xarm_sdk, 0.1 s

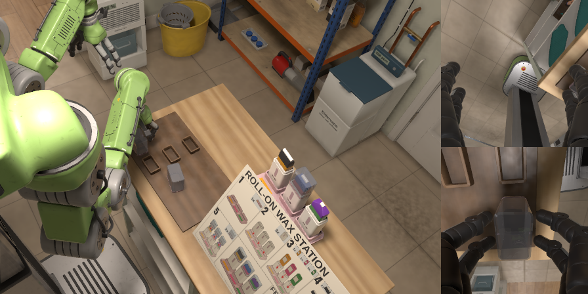R 376 96 60, 0 0 -100, -99 12 0, 51, tips 18 -33 147, 18 33 146, -18 33 146, -18 -33 147. L 392 348 195, 0 0 -100, 42 -91 0, 126, tips 18 74 147, 18 -74 147, -18 -74 147, -18 74 147. Base. Camera 14 -590 1133, 42 38 -82, 77 -63 10
right.set_servo_cartesian([376.1, 95.7, 59.7, 179.9, 0.2, -96.9])
right.set_gripper_position(342)
right.move_thumb(18.4, -33.2, 146.6)
right.move_index(18.4, 33.5, 146.4)
right.move_middle(-18.4, 32.9, 146.2)
right.move_ring(-18.4, -33.4, 146.8)
left.set_servo_cartesian([392.1, 348.3, 194.8, -180.0, 0.0, 25.1])
left.set_gripper_position(850)
left.move_thumb(18.4, 74.0, 146.6)
left.move_index(18.4, -74.1, 146.5)
left.move_middle(-18.4, -74.1, 146.5)
left.move_ring(-18.4, 74.1, 146.5)
base.move(0.0, 0.0, 0.0)

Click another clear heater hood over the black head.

right.set_servo_cartesian([376.2, 95.7, 59.6, 179.9, 0.2, -96.8])
right.set_gripper_position(211)
right.move_thumb(18.4, -22.0, 146.6)
right.move_index(18.4, 22.3, 146.4)
right.move_middle(-18.4, 22.7, 146.2)
right.move_ring(-18.4, -22.2, 146.8)
left.set_servo_cartesian([392.2, 348.4, 194.7, -180.0, 0.0, 25.1])
base.move(-0.1, -0.1, 0.0)
